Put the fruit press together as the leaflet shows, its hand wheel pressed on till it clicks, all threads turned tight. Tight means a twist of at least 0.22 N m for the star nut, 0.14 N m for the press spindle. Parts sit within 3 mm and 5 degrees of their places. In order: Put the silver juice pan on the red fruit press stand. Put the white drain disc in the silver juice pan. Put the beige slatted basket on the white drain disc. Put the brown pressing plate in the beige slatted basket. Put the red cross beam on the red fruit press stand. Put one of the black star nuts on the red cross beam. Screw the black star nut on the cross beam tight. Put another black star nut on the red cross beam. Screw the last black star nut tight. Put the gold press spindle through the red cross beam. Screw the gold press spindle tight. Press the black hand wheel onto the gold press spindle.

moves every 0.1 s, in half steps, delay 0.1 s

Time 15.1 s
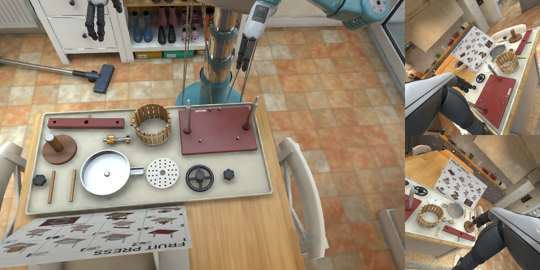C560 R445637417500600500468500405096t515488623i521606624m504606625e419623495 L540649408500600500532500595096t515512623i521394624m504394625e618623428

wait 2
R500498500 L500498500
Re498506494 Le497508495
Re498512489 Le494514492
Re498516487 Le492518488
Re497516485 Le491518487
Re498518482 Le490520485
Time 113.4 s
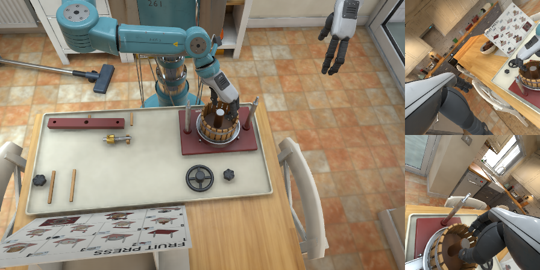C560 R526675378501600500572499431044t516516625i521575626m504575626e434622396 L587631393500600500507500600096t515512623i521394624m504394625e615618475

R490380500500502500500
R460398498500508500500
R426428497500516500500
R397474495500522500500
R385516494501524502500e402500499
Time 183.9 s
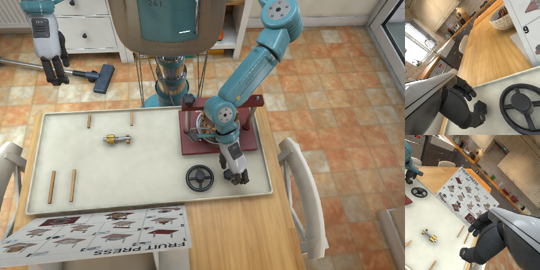C560 R423641377500600500510500400039t515520624i522574626m504573625e356612431 L533703337500600500440500580036t516477624i521427625m504425625e558623410

Lt499508501m500499501
L500500500
hold
hold
Lt500497500i500502500m500503500
Lt500495500i500504500m500505500
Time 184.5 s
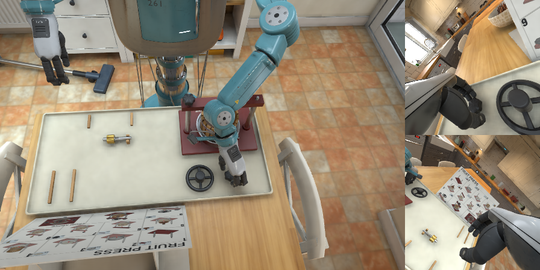C560 R423641376500600500510500400039t515520624i522574626m504573625e356612431 L533706337500600500440500580041t515481624i521425625m504425625e558626410

L500500500t500495500m500505500
Lt500496500i500504500m500505500
Lt500496500i500504500m500506500
Li500504500m500503500
Lt500501500i500504500m500500499
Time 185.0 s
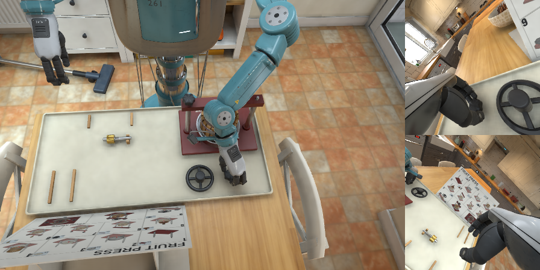C560 R423641377500600500510500400039t515520624i522574626m504573625e356612431 L533706337500600500440500580029t515476624i521431625m504432626e558626410

Li500501500
Lt501491498i500504499m500505498
Lt502481495i500508497m500508498
Li500508498
Lt501483496i500508498
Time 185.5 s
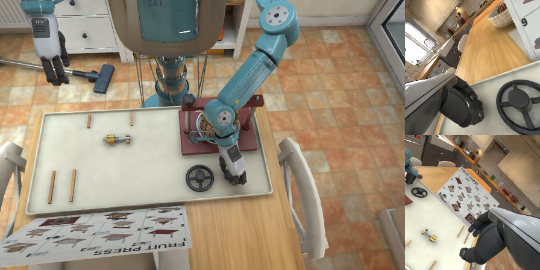C560 R423641377500600500510500400039t515520624i522574626m504573625e356612431 L533706337500600500440500580027t516475624i521433625m503433625e558626410

Lm501507498
hold
Lt500485496
hold
L500486500
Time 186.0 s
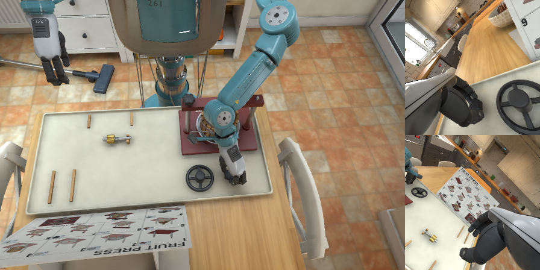C560 R423641377500600500510500400039t515520624i522574626m504573625e356612431 L533706337500600500440500580026t516474624i521433625m504432625e558626410

L500462500
L501428502500498500500
L503398508500492500500
L511384527500474500500t501483496i499509498m500508498e523428509
L522390553501448502500t501481495i499511497m500509497e521428513
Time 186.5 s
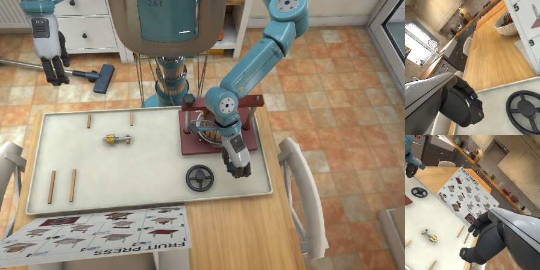C560 R423641376500600500510500400039t515520624i522574626m504573625e356612431 L534690338500600499437501578026t515474624i521433625m504432625e562618410

L529402575501428502500t501479494i499512497m500510497e512436511
L535414587502414499500t502478493i499513496m501510496e511448512
L537422593502408499500e508458512
L538426595502406499500e510448518
L541430596504406499500e504430524
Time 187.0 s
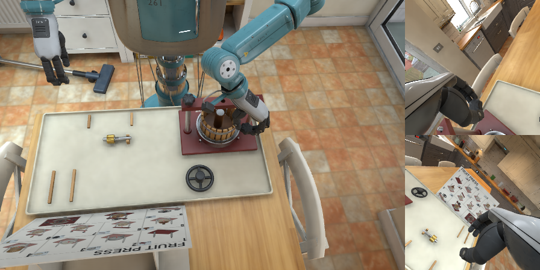C560 R423641377500600500510500400039t515520624i522574626m504573625e356612431 L542666358500600499402500519026t516474624i521434625m504433625e566602414

L541434596504404499500e499418530
L534454586503414498500e499434527
L525484565502434499500e511468519
L517506539503460501500
L508508516503482501500
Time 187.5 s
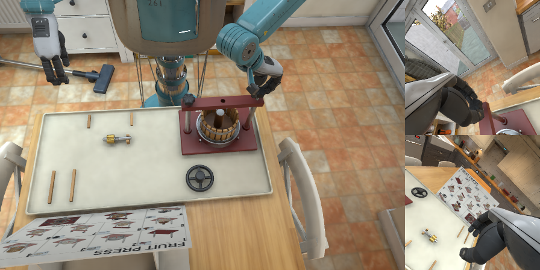C560 R423641377500600500510500400039t515520624i522574626m504573625e356612431 L550655379500600499413500451026t516474624i521434625m504433625e568587421

L502502503502494499500t500481495i500510497m500509497
L498500501502498499500t500485496i500508498m500507497
hold
hold
hold
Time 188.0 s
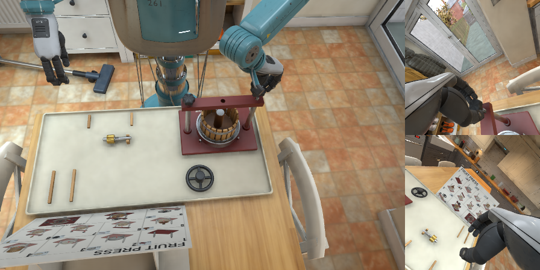C560 R423641377500600500510500400039t515520624i522574626m504573625e356612431 L551656380500600501415501447026t516474624i521434625m504433625e569587421

hold
L501512497501500502500
L501522497504500502500
L501526497
L500522500
L500514500
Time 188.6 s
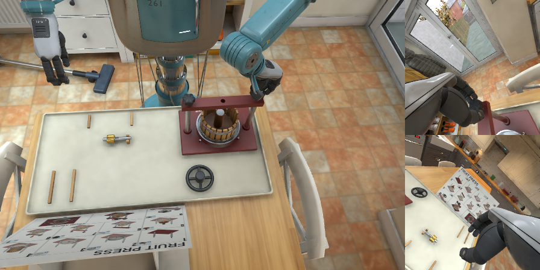C560 R423641376500600500510500400039t515520624i522574626m504573625e356612431 L551659380499600503415501447026t516474624i521434625m504433625e569590420

hold
Lt500482495i500509497m501508497
Lt500480494i500511497m501509497
Lt500478493i499512496m501510497
hold
